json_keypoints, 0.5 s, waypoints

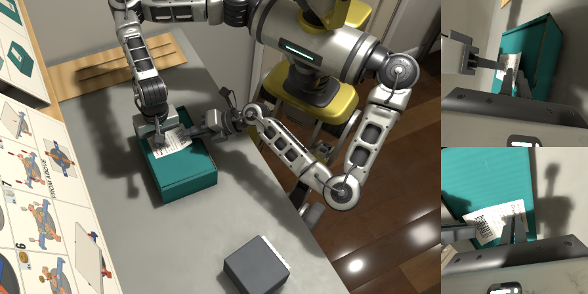R 399 -237 92, 3 -2 -100, 87 -50 3, 5. L 330 -184 101, 44 -74 -51, -49 28 -82, 10. Base. Camera 841 268 1037, -47 -31 -83, -58 82 2
{"right": {"points": [395.6, -235.2, 212.1, 388.6, -231.0, 91.8, 409.9, -243.2, 92.6]}, "left": {"points": [277.2, -95.3, 163.0, 322.6, -179.5, 89.1, 337.2, -187.9, 113.6]}, "base": [0.0, 0.0, 0.000]}

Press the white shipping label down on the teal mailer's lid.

{"right": {"points": [395.4, -235.7, 207.4, 387.1, -230.5, 87.0, 410.7, -244.1, 87.9]}, "left": {"points": [276.0, -93.9, 166.8, 321.0, -178.3, 92.8, 335.5, -186.6, 116.9]}, "base": [0.0, 0.1, 0.000]}
